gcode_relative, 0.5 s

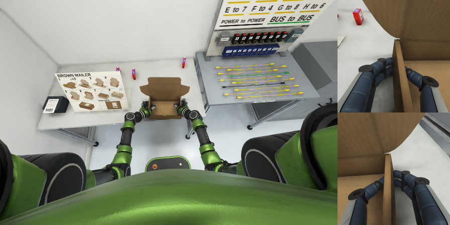R 567 -141 814, 80 -6 -60, -8 -100 0, 7, tips 0 -18 144, 12 6 146, -12 5 148. L 584 103 814, 84 -19 -50, -21 -98 1, 4, tips 0 15 142, 12 -7 147, -12 -6 148. Base. Camera 91 -5 1678, 42 -4 -91, -8 -100 0

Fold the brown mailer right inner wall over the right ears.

T1 G91 G1 X0.8 Y-1.1 Z-0.8 A0.2 B0.1 C0.0 S0.0
T1 M100 (middle) 0.0 -1.4 0.0
T2 G91 G1 X0.9 Y-0.6 Z-0.6 A0.0 B0.0 C0.2 S0.0
M100 (base) 32.9 -76.1 5.2
